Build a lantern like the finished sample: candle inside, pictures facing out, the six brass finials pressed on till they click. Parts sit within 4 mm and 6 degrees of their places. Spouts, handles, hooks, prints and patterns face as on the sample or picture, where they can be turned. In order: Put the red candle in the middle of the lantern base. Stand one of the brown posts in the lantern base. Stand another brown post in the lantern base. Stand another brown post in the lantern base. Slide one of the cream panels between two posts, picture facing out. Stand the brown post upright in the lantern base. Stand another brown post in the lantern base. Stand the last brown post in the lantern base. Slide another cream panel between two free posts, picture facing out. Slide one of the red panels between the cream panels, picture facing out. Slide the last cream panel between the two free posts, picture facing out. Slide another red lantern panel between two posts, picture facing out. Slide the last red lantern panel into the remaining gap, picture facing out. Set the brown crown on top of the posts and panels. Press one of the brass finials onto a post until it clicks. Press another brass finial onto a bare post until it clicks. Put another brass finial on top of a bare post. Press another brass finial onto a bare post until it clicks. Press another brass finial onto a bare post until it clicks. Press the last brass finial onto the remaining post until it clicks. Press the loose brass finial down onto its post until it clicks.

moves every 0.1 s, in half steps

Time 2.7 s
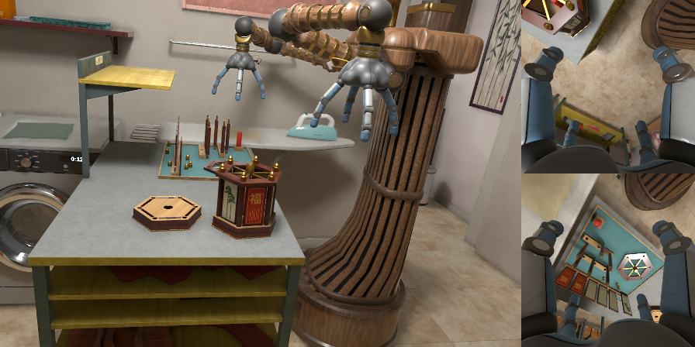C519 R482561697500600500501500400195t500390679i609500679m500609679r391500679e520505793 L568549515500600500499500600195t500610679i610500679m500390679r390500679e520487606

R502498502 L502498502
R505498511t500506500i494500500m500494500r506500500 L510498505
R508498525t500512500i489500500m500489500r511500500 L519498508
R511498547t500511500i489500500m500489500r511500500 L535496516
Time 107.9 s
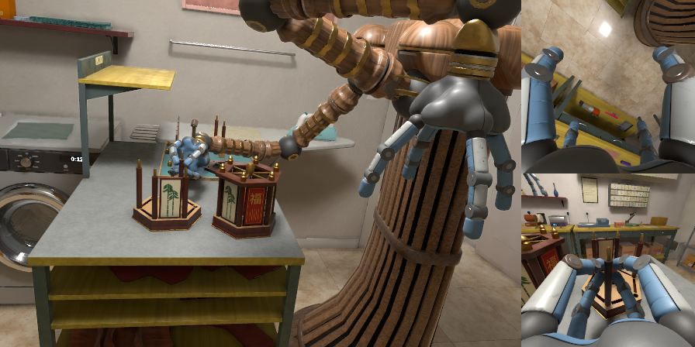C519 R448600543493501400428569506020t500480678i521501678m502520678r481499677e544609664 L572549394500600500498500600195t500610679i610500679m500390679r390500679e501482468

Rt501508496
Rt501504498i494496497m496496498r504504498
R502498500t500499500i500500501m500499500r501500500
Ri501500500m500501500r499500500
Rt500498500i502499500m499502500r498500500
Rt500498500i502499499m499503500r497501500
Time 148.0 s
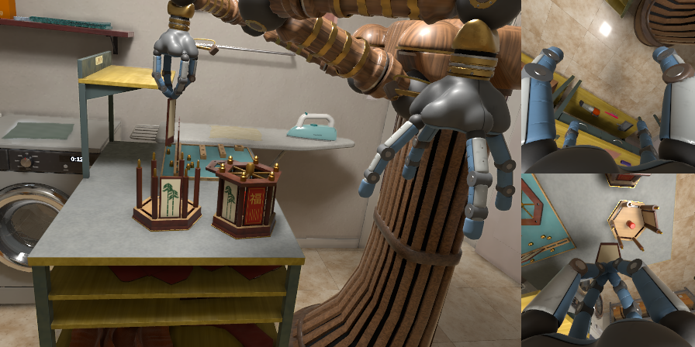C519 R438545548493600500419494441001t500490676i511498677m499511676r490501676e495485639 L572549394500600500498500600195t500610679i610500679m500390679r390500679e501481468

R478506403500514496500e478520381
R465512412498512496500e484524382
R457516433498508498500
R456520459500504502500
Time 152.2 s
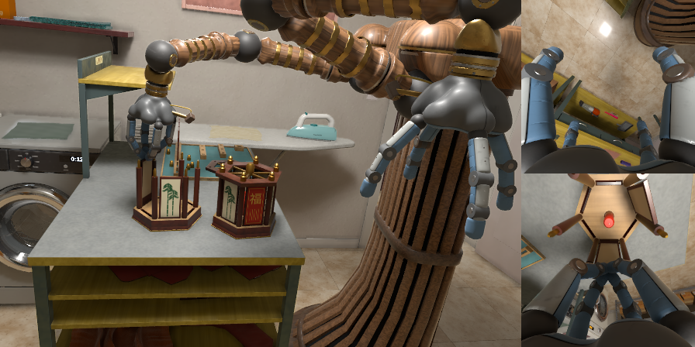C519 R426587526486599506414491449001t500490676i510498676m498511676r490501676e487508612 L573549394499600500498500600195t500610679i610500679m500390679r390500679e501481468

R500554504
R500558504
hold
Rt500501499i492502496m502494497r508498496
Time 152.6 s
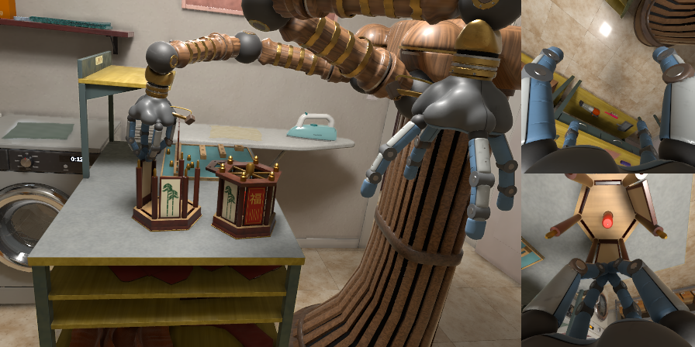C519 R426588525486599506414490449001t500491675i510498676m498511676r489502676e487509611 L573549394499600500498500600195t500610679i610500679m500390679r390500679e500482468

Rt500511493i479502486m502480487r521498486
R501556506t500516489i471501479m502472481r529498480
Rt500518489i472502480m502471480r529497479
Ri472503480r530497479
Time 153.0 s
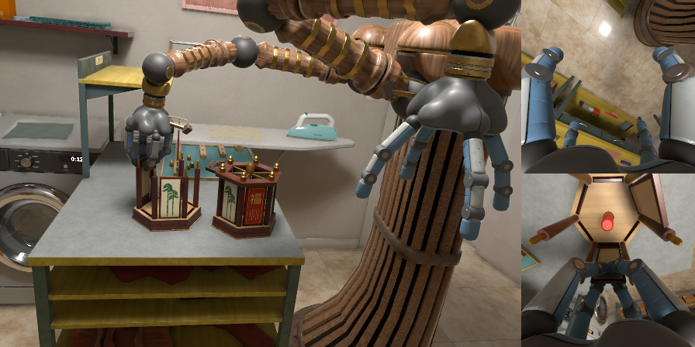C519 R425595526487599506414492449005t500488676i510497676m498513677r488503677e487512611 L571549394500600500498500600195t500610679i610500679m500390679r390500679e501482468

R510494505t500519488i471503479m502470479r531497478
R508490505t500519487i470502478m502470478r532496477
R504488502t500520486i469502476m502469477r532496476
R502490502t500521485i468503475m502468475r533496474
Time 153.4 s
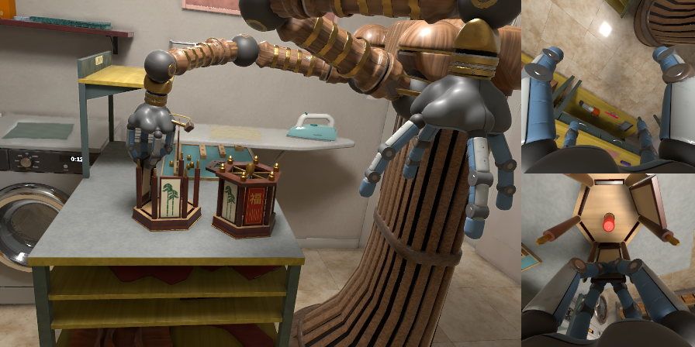C519 R426593526487599506414492449005t500488676i510497677m498513677r488503677e487511612 L573549394500600500498500600195t500610679i610500679m500390679r390500679e501481468

R502492502
Rt500522484i467503473m501466474r535496473
hold
hold
R498502502498498502500
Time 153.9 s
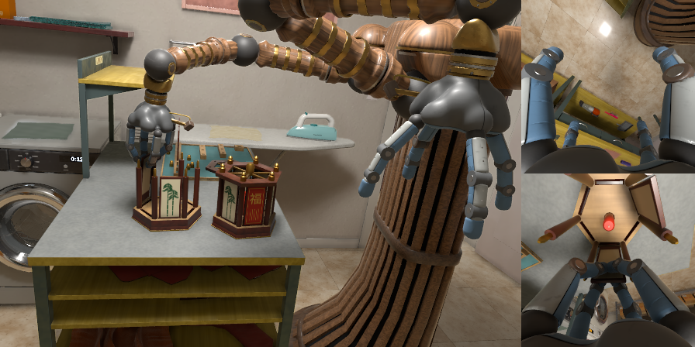C519 R426593526487599506414492449004t500489676i510497676m498513677r488503677e487511612 L572549394500600500498500600195t500610679i610500679m500390679r390500679e501481468

R494508501498498504500
R496512504
R500514504500500502500
R502518502e499506488
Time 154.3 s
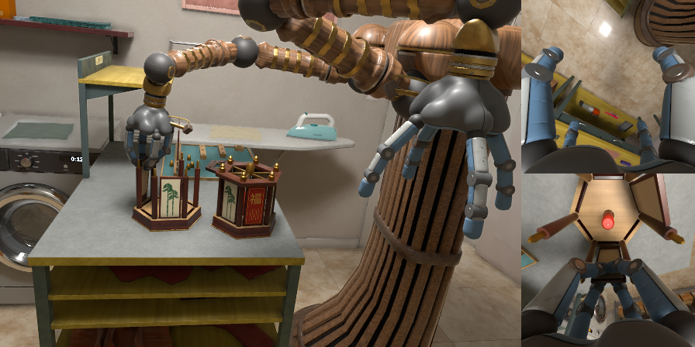C519 R424595526485599505415490448004t500489676i510498676m498513677r488504677e487512613 L572549394500600500498500600195t500610679i610500679m500390679r390500679e501481468

R502524504e499514490
R501532506e499522494
R499540506
R499542506
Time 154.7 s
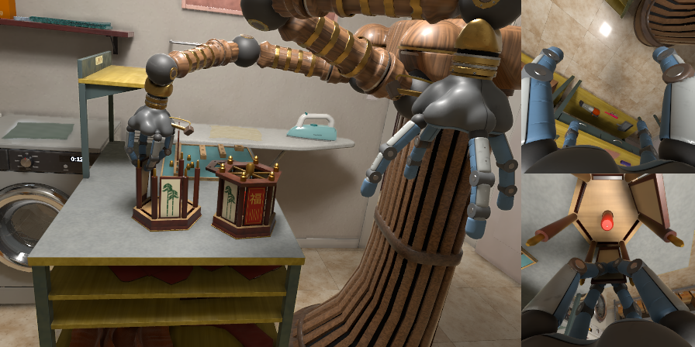C519 R425595526484599504415489448004t500489675i510498676m498513677r488504677e487512612 L573549394499600500498500600195t500610679i610500679m500390679r390500679e501481468

hold
hold
hold
R506500503
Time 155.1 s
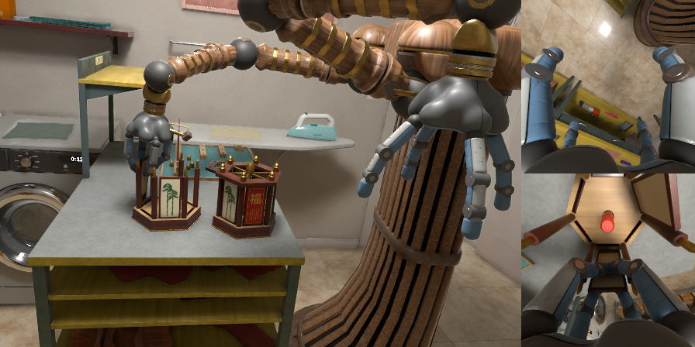C519 R424600526485599505415490448004t500489675i510498676m498513677r488504677e487514612 L572549394500600500498500600195t500610679i610500679m500390679r390500679e501481468

R504494502
R502488502
R502484502
R504488502
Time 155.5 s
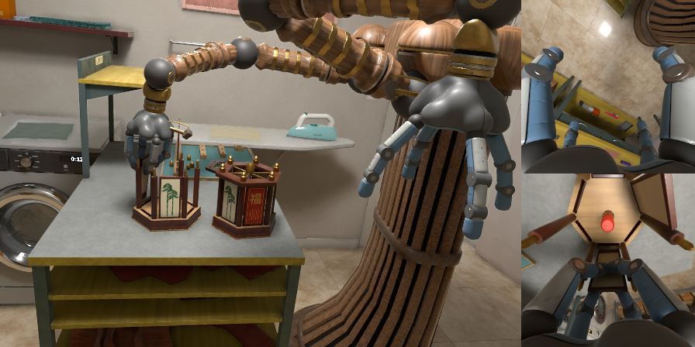C519 R424598526485599505415490448004t500489676i510498676m498513677r488504677e487513613 L572549394500600500498500600195t500610679i610500679m500390679r390500679e501481468

hold
hold
hold
R506500503498504496500
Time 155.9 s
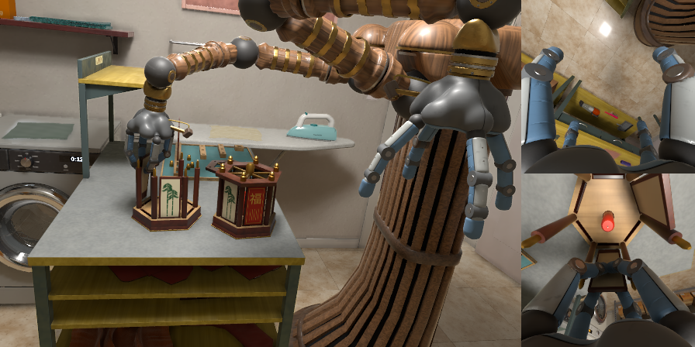C519 R424597526485599505415490448004t500489676i510498676m498513677r488504677e487513613 L572549394500600500498500600195t500610679i610500679m500390679r390500679e501481468

R510502501499506492500
R510504501499508490500
R512506501497508490500
R508510503
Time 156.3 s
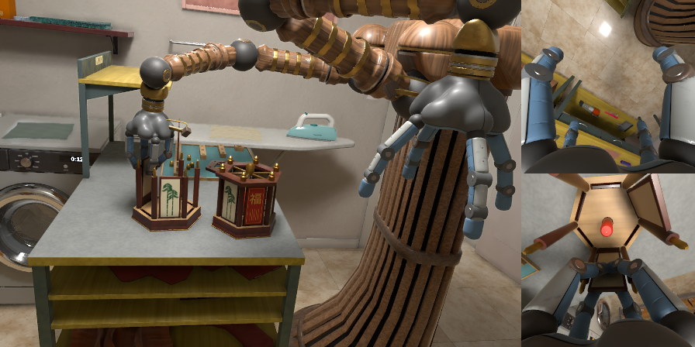C519 R426599526493600504412496453004t500489676i510498676m498513677r488504677e487515611 L572549394500600500498500600195t500610679i610500679m500390679r390500679e501481468

R504514502
R504518502
R504520500
R502518502e499510486
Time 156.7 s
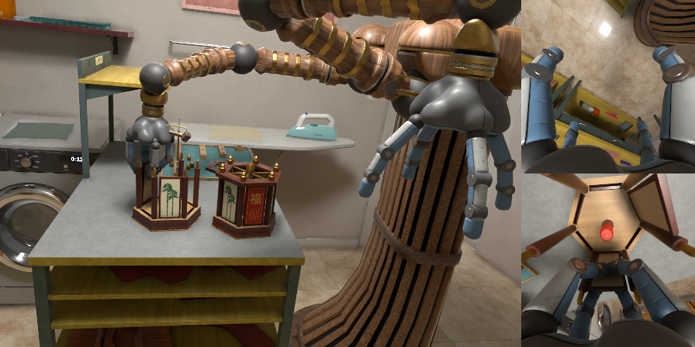C519 R426603526493600504411496454004t500489676i510498676m498513677r488504677e487518611 L572549394500600500498500600195t500610679i610500679m500390679r390500679e501481468

R502514502
R504506502
R504504502
hold
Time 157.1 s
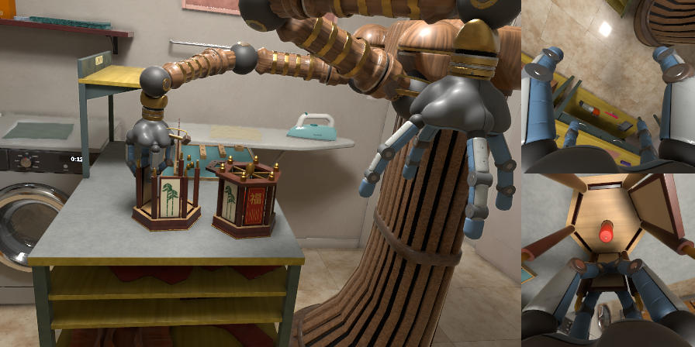C519 R426604526493600504411496454004t500489676i510498676m498513677r488504677e487518611 L573549394500600500498500600195t500610679i610500679m500390679r390500679e501481468

hold
R504500502t500516490i474502482m502474482r527497481
R504498502t500506497i491501495m501490495r510499495
Rt500499500i501500500m500501500r499500500
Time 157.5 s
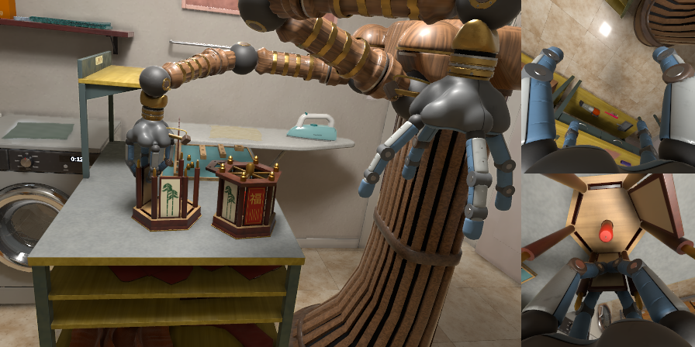C519 R426604526493600504411496454006t500488676i511498677m498514677r487504678e487518611 L572549394500600500498500600195t500610679i610500679m500390679r390500679e501481468

hold
Rt500494500i506501500m501505500r494498500
R504498502t500488501i513502501m501510500r488497500
R502488502t500488502m502510501r486496501
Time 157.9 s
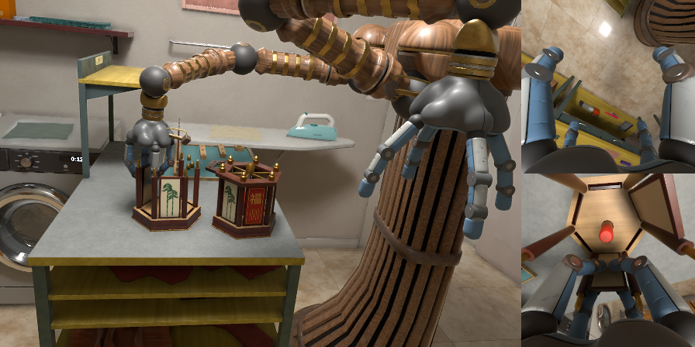C519 R427604526493600504411496454022t500479677i519499677m499521677r479502678e487518611 L572549394500600500498500600195t500610679i610500679m500390679r390500679e501481468

R502476502i510501502m501508501r490497501
R504470502t500496501i505501501r496499501
R504470502
R502468502
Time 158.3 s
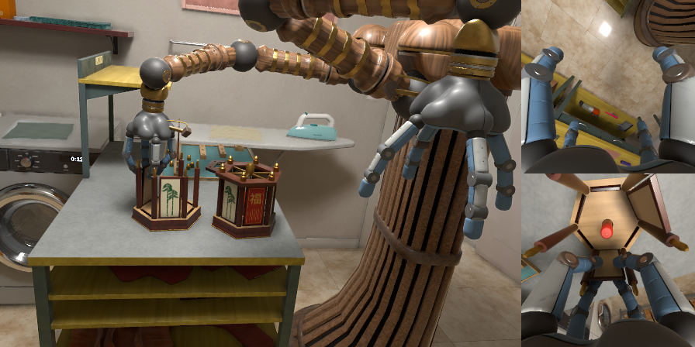C519 R427598526493600504411496454034t500473679i526500678m499526678r472500679e487515612 L572549394500600500498500600195t500610679i610500679m500390679r390500679e501481468

R502468502
R502468502e501486490
R502468502e501484488
R504468502e501488490
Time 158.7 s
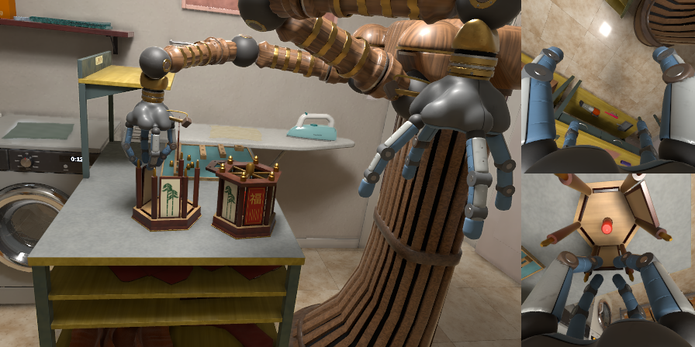C519 R426591526493600504411496454034t500473679i527500678m499526678r473500679e487511612 L572549394500600500498500600195t500610679i610500679m500390679r390500679e501481468

R504470502e501490490
R502470504
R506468505
R517462510
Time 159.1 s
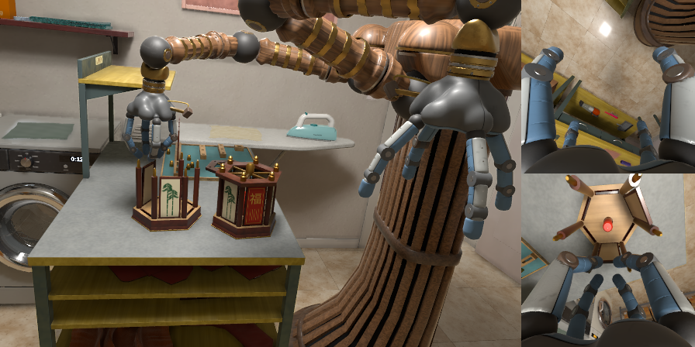C519 R427586526493600504411496454034t500473679i527500678m499526678r473500679e487508612 L572549394500600500498500600195t500610679i610500679m500390679r390500679e501481468

R534458518
R555456534e503468547
R572458547e507462565
R572464566500496502500m501501500e512468584
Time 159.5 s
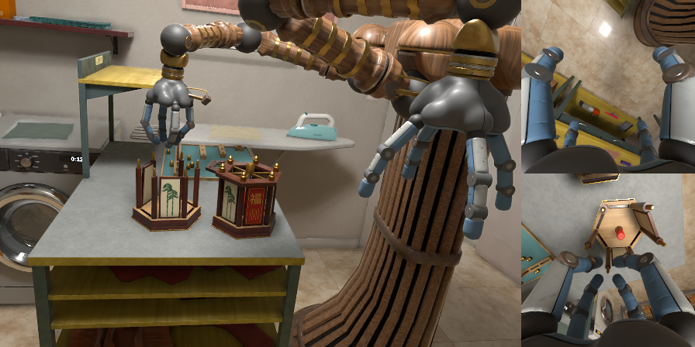C519 R440575534492600504412494453034t500473679i527500678m499526678r473500679e489500624 L572549394500600500498500600195t500610679i610500679m500390679r390500679e501481468

R560472582500494502500e517474594
R539482594500492504500e520482597
R520492603499490506500e524492599
R505502605499488506500e528500597
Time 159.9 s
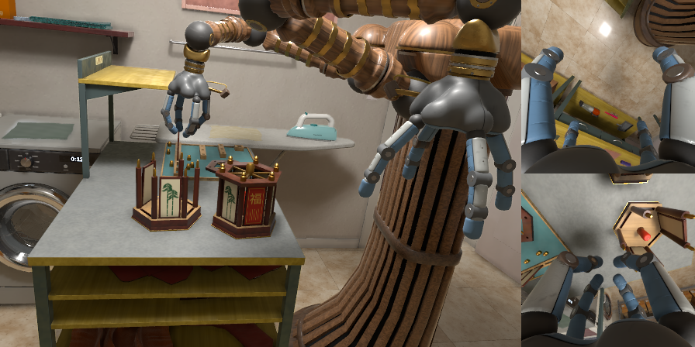C519 R446572555486599502416489447035t500473679i527500678m500527678r473500679e494495648 L572549394500600500498500600195t500610679i610500679m500390679r390500679e501481468

R495506608499488506500e533500594
R491508606499488506500e535506590
R491508606499488508500e539508588
R493508606499486508500e544508585
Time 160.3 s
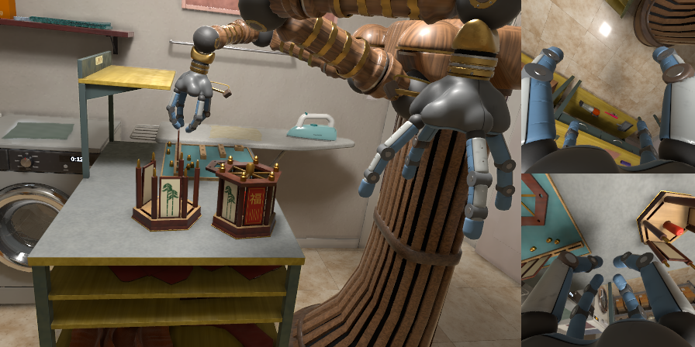C519 R444574579480598500422484439035t500473679i527500678m500527678r473500679e502495670 L572549394500600500498500600195t500610679i610500679m500390679r390500679e501481467

R493506606501486508500e548510583
R491508606501488510500e550510577
R491508606501488510500e555512576
R491508606501488510500e559514574
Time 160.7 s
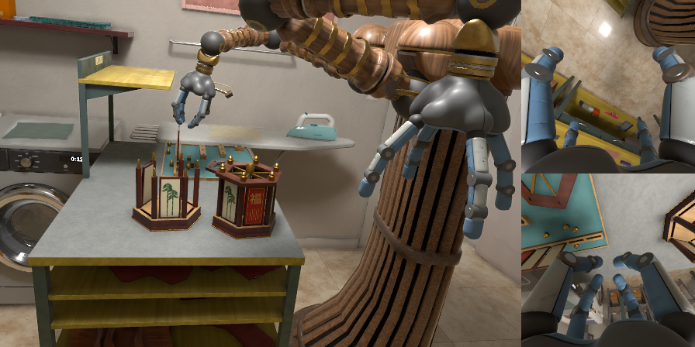C519 R441576602473596498431479431035t500473679i527500678m500527678r473500679e515496689 L572549394500600500498500600195t500610679i610500679m500390679r390500679e501481467

R491508604501488510500e559516568
R491508604501488510500e560516562
R491508604501490510500
R489508603501490510500
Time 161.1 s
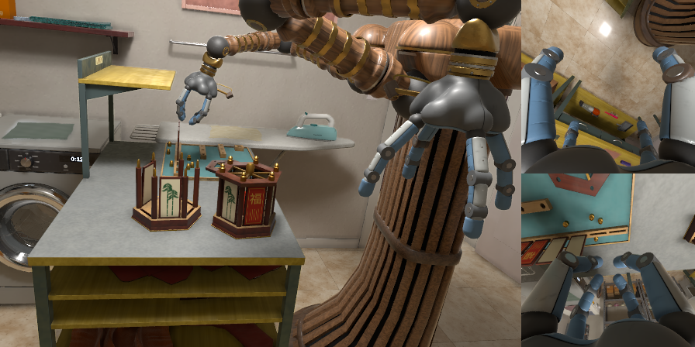C519 R438578625466594495439474425035t500473679i527500678m500527678r473500679e530500704 L572549394500600500498500600195t500610679i610500679m500390679r390500679e501481467

R486510603501488508500e556524546
R474514598503490508500e545520535
R463520585503492508500e530528525
R456522558501494506500e501530506
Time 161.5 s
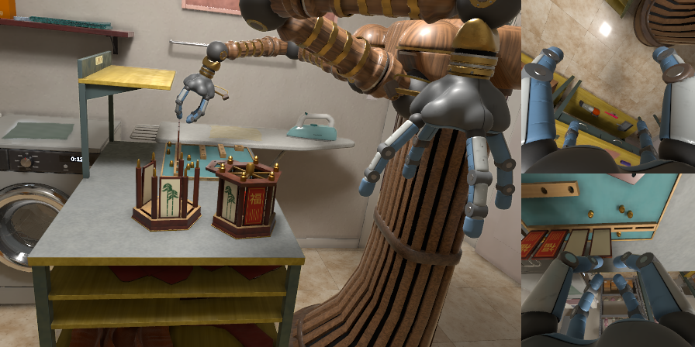C519 R431582646461592494447472420035t500473679i527500678m500527678r473500679e541505713 L573548394500600500498500600195t500610679i610500679m500390679r390500679e501481468

R454522534
R469524513502500502500
R486522501
hold
